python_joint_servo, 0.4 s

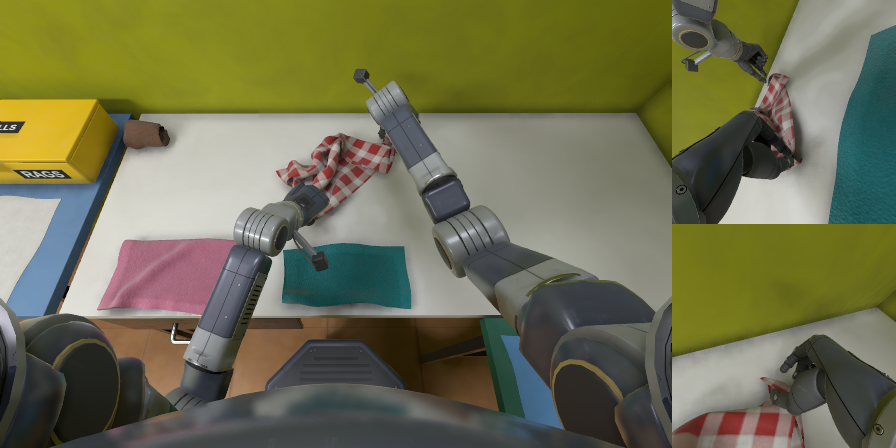R joints -3 49 -25 44 -14 -65 82, 704 -143 830, 21 18 -96, 65 -76 0, 15, tips 15 25 125, 15 68 126, 6 44 75, -10 40 66, -21 39 60. L joints 13 -4 -33 107 1 -56 -25, 445 56 821, 27 11 -96, -76 64 -14, 0, tips 14 -40 125, 16 -53 126, 6 -45 62, -10 -43 56, -22 -42 51. Torso joints 598. Base. Head 0 62. Camera 98 0 1440, 47 0 -88, 0 -100 0
right.servo_j([-0.046, 0.849, -0.430, 0.770, -0.249, -1.137, 1.429])
right.gripper.move(0.015)
right.move_thumb(0.015, 0.025, 0.125)
right.move_index(0.015, 0.068, 0.126)
right.move_middle(0.006, 0.044, 0.075)
right.move_ring(-0.010, 0.040, 0.066)
right.move_little(-0.021, 0.039, 0.060)
left.servo_j([0.223, -0.077, -0.576, 1.864, 0.017, -0.977, -0.440])
left.gripper.move(0.000)
left.move_thumb(0.014, -0.040, 0.125)
left.move_index(0.016, -0.053, 0.126)
left.move_middle(0.006, -0.045, 0.062)
left.move_ring(-0.010, -0.043, 0.056)
left.move_little(-0.022, -0.042, 0.051)
torso.move(0.598)
base.move(0.000, 0.000, 0.000)
head.move(-0.001, 1.083)

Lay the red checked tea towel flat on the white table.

right.servo_j([-0.070, 0.862, -0.432, 0.669, -0.263, -1.062, 1.474])
right.move_thumb(0.015, 0.026, 0.125)
right.move_index(0.015, 0.069, 0.126)
right.move_middle(0.006, 0.043, 0.074)
left.move_thumb(0.016, -0.054, 0.120)
left.move_index(0.019, -0.039, 0.121)
left.move_middle(0.006, -0.044, 0.063)
left.move_little(-0.021, -0.041, 0.051)
head.move(-0.001, 1.081)
